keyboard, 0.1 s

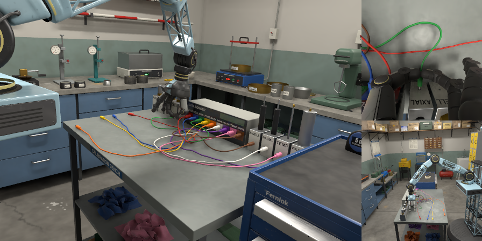R -16 362 1228, -15 99 2, -68 -12 72, 0, tips 0 -14 158, 30 105 171, 0 8 160, -30 105 171. Base. Camera 1242, 2 29 96, 100 -6 0

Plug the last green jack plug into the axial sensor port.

> d1 r1 w1 i1 l1
